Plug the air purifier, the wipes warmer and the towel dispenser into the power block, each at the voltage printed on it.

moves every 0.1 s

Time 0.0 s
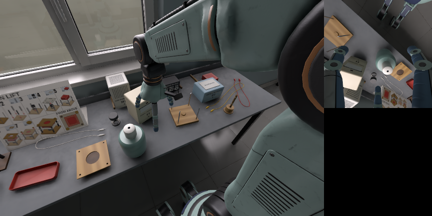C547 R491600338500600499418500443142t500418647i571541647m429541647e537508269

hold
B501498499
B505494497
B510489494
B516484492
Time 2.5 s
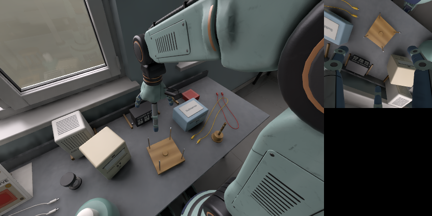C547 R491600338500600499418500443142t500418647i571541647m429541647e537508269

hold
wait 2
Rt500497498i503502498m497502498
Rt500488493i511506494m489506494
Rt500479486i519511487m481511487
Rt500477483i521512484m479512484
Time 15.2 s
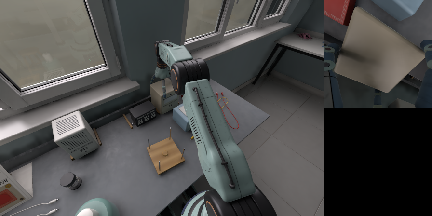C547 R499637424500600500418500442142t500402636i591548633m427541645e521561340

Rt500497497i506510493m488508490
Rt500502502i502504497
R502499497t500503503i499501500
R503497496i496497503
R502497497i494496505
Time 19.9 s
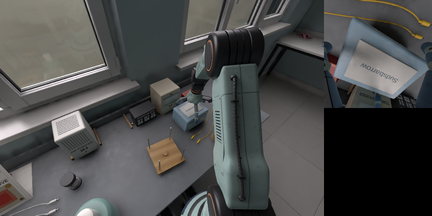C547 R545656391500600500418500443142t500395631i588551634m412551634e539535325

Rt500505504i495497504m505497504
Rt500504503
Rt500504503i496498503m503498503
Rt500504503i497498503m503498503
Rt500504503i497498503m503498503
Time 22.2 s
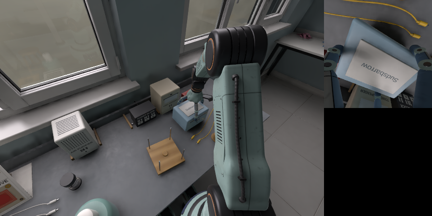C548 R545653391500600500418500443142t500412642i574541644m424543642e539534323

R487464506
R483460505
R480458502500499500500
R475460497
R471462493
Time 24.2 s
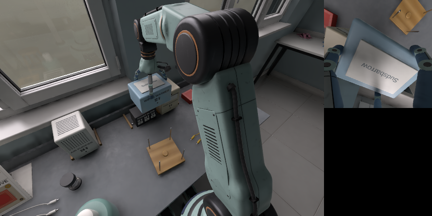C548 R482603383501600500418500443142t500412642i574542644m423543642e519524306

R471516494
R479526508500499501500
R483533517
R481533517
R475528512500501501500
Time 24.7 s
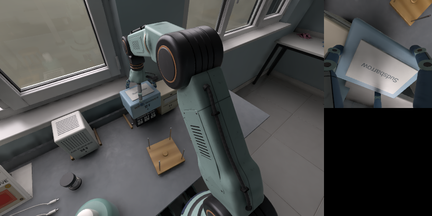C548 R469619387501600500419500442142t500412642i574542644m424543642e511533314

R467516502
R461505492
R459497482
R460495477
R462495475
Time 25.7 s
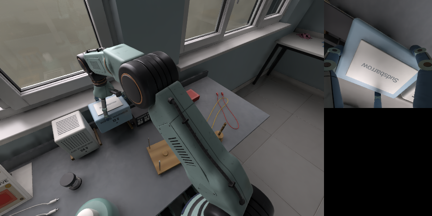C547 R429628369501600500418500443142t500413642i574542644m424543642e492544312

R485533493t499535507
R486530494500500500500t499535507
R491524495t499535507
R498518498500501501500t499535507i449476505
R501508500t499535507
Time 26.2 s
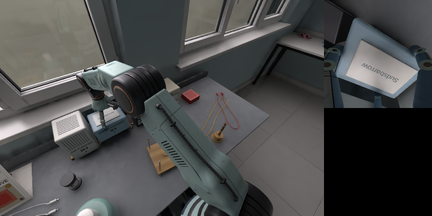C547 R423645366501600500418501443142t500413642i574542644m424543642e486552313

Rt499535507
Rt499535507m557471505
Rt499535507
Rt499535507
Rt499535507
R501495499t499534507
Rt499534507
R501495499t499534507i449477505
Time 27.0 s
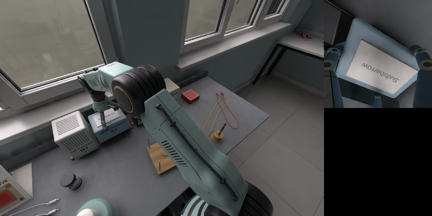C547 R424646366500600500418500443142t500413642i574542643m424543642e486552313

Rt499534507
Rt499534507
Rt498534507
R501499500t498534507
R503505501t498534507
R503509502t498534507
R502510502t498534507
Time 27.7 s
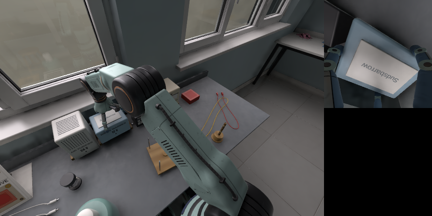C547 R424649367501600500418500443142t500413642i574542643m424543642e486553314

R501509500t498534507
R500508499t498534507
R499505501t498534507m558470505
R497501504t498534507
R496499506t498534507
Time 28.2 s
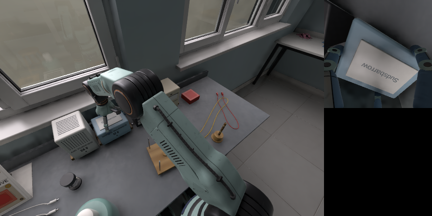C547 R424655367501600500418500443142t500413642i574542643m424543642e484557315

R496498507t498534507
R497497506t498534507
R497498505500499501500t498533507
Rt499533507m556468504
Rt499533507i446478506
Rt499533507m555468504
R498501504t499516505i473488508m528484508
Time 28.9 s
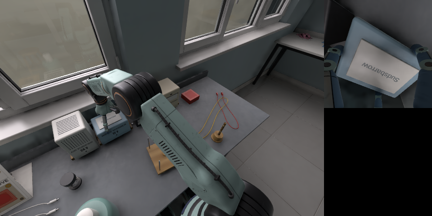C547 R423655369501600500417501444142t500413642i577542642m426544643e483559317

Rt500499500i500500501m500500501
Rt500498500i501501499m498501499
Rt500496499i502502498m496501497
Rt500487491i505505495m489505492
Rt500487490i508508492m488506491
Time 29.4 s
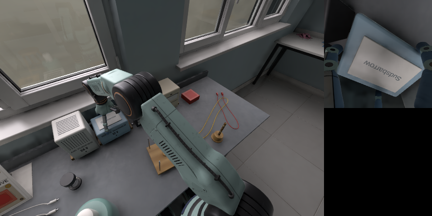C547 R422655370500600501418500443142t500407640i585546637m422546640e483559316

Rt500493494i508509492m493503495
Rt500499500i506506495
R501500499t500502502i499500501
R502498497i495496503
R502497496i494496504
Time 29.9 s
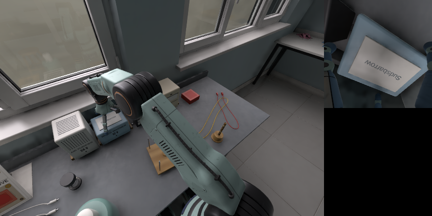C547 R423655369500600500418500442142t500400635i589552633m415549635e484559316

Rm499500500
R501500499
hold
hold
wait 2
R499501501
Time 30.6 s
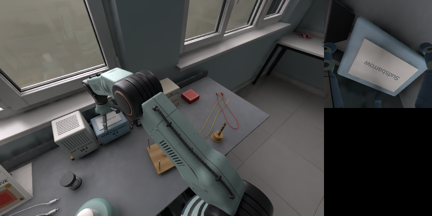C547 R423654369500600500418500442142t500401635i586550635m414550635e484558316

hold
hold
hold
R500489500
R500478500
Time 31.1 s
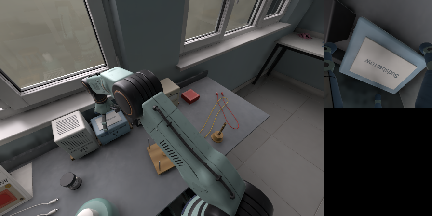C547 R423651369500600500418500442142t500401635i586550635m414549635e484558316

R500473500
R500474500
R499483502
R498492502m491502494
Rm490503493
Rm488503492
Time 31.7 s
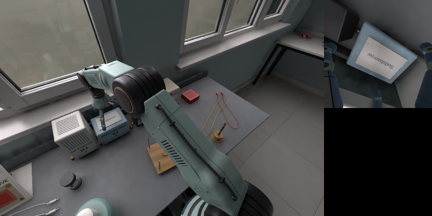C547 R423643368501600500419500442142t500401635i586550635m422547640e485554314

Rm492502495
Rt500503502i498499502m494501498
Rt500508506i493496506m499498502
Rt500513509i488493509m504496505
Rt500514509i487493510m506494506
hold
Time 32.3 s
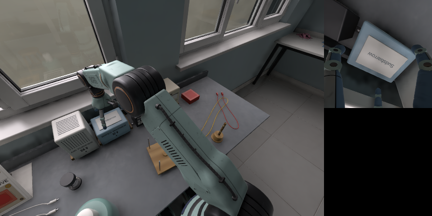C547 R423643369500600500418500442142t500413644i576544643m425544644e486554314

Ri495497504
hold
hold
R503494498500500497500t500506500i494496500m506497500
R507486494499501494500t500512500i489494500m511494500
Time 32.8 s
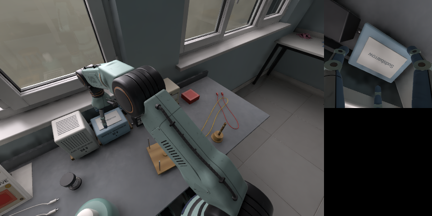C547 R424641368503600500418502443141t500421647i568539647m432539647e486553314

R510479491499501491500t500511500
R513473489499502489500t500509499i492495499m509495499
R515467486500503487500t500506500i491495500m509495500
R518462485502504486500t500505500i491495500m510494500
R520461484505505487500t500506500i490494500m510494500
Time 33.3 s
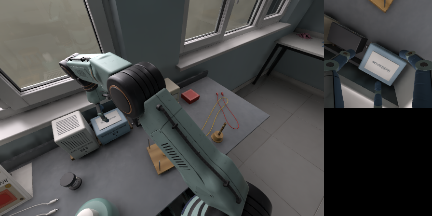C547 R432626362522597500418519447111t500434647i554532647m446531647e486549309

R520461484506505488500t500507500i491495500m510494500
R519464485507505491500t500508500i491494500m510494500
R516471487508504494500t500508500i490494500m510494500
R513477490507503496500t500508500i490494498m510494496
R509483492505502497500t500508500i490494493m510494491
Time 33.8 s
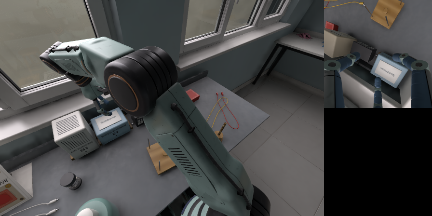C547 R442607355536592511417538458077t500447647i539522646m463521645e491536301

R505491496503501498500t500508500i490494489m512493487
Rt500510498i489494488m510494490
R500500500t500512493i490495492m510495494
Rt500512490i491495496m509495498
Rt500512488i492495499m510494499
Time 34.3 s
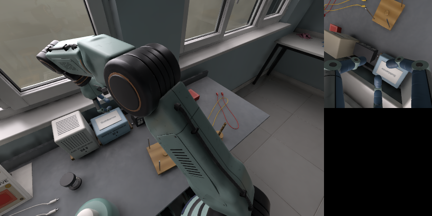C547 R443606354538592512418539459042t500464639i523513633m479513633e492535299

Rt500510492i495497499m505497499
Rt500508496i495497500m504497500
Rt500506499i495497500m502499500
Rt500505500i496498500
Rt500505500
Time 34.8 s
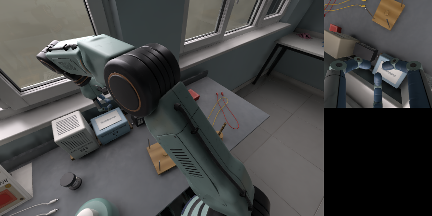C547 R443606354538592512418539459025t500476633i516509633m484509633e492535299

Rt500504499i498499499m502499499 B499502500
Rt500509496i490494494m510494494 B499504500
Rt500502499i497498498m503498498 B498507500
Rt500508497i491495494m509495494 B497510500
Rt500500502i505503503m495503503 B497513500
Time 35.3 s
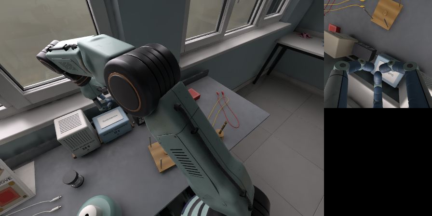C547 R443606354538592512418539459008t500484630i509505628m491505628e492535299

B496516500
B495519500
B494522500
B494524500
B493526500
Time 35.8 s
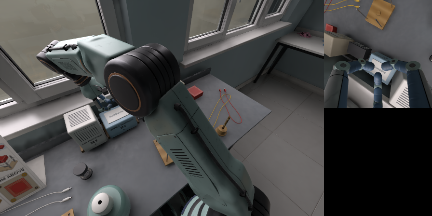C547 R443606354538592512418539459019t500482632i515509632m485509632e493535300

B492528500
B492530500
B492532500
B491534500
B490535500
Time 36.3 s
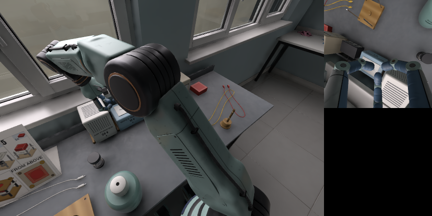C547 R443606354538592512418539459019t500482632i515509632m485509632e493535300

B490537500
B490538500
B490538500
B490538500
B490539500
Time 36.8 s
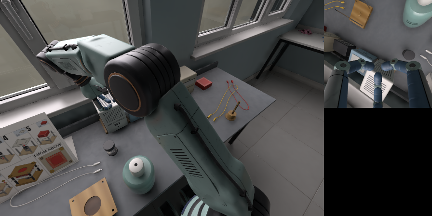C547 R443606354538592512418539459019t500482632i515509632m485509632e493535301

B490539500
B489539500
B489539501
B490538501
B491537500
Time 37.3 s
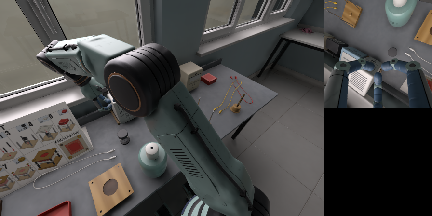C547 R443606354538592512418539459019t500482632i515509632m485509632e493535301

B491536500
B491534500
B491532500
B492530500
B492529500
